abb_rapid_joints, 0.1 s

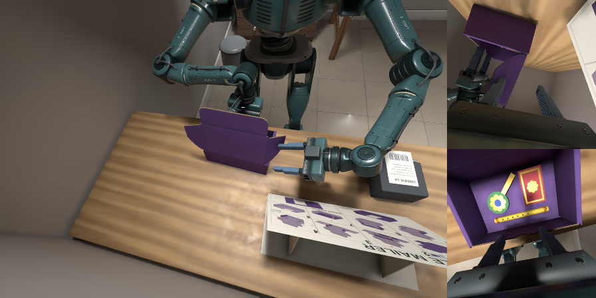R joints 60 34 -73 118 60 -100 87, 390 -105 87, 13 -2 -99, -17 -99 0, 70. L joints 70 26 -77 59 140 -67 94, 555 19 162, -14 -91 -39, 99 -15 -1, 64. Torso joints 418. Base. Camera 829 -36 726, -45 -19 -88, -15 98 -13
T_ROB_R: MoveAbsJ [60.5,34.3,-73.4,118.1,60.3,-99.7,86.8], vmax, fine, tool0;
T_ROB_R: g_MoveTo 70.2;
T_ROB_L: MoveAbsJ [69.9,26.0,-76.7,58.7,139.9,-66.9,94.0], vmax, fine, tool0;
T_ROB_L: g_MoveTo 63.9;
Set_torso [418.4];
Set_base [0.0,0.0,0.0];

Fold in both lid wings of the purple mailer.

T_ROB_R: MoveAbsJ [60.2,34.4,-73.7,117.8,59.9,-99.1,86.4], vmax, fine, tool0;
T_ROB_L: MoveAbsJ [66.5,23.9,-74.3,59.7,141.6,-64.3,92.5], vmax, fine, tool0;
T_ROB_L: g_MoveTo 67.9;
